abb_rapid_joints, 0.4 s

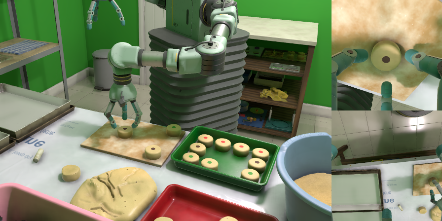R joints 111 21 -83 97 -113 126 125, 450 -56 333, 0 0 -100, 0 100 0, 142, tips 0 -82 147, 71 41 147, -71 41 147. L joints 75 48 -79 91 -135 109 11, 530 299 67, 0 0 -100, 100 5 0, 60, tips 0 38 147, 33 -19 147, -33 -19 147. Torso joints 333. Base. Camera 963 1281 649, -47 -76 -45, -86 52 2
T_ROB_R: MoveAbsJ [111.3,20.7,-83.4,97.0,-112.7,126.0,125.2], vmax, fine, tool0;
T_ROB_R: g_MoveTo 142.1;
T_ROB_R: Set_thumb [0.0,-81.8,146.7];
T_ROB_R: Set_index [70.7,40.8,146.7];
T_ROB_R: Set_middle [-70.7,40.8,146.7];
T_ROB_L: MoveAbsJ [75.0,47.5,-79.2,91.3,-135.4,109.0,10.7], vmax, fine, tool0;
T_ROB_L: g_MoveTo 60.3;
T_ROB_L: Set_thumb [0.0,37.9,146.8];
T_ROB_L: Set_index [33.3,-18.9,146.6];
T_ROB_L: Set_middle [-33.0,-19.2,146.5];
Set_torso [332.6];
Set_base [0.0,0.0,0.0];

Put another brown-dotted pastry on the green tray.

T_ROB_R: MoveAbsJ [111.3,20.7,-83.4,96.9,-112.7,126.0,125.2], vmax, fine, tool0;
T_ROB_L: MoveAbsJ [73.8,47.5,-79.0,91.1,-135.7,107.6,11.1], vmax, fine, tool0;
T_ROB_L: g_MoveTo 60.5;
T_ROB_L: Set_thumb [0.0,38.2,146.9];
T_ROB_L: Set_index [32.8,-18.5,146.8];
T_ROB_L: Set_middle [-32.5,-18.6,146.6];
Set_base [-0.1,-0.1,0.0];
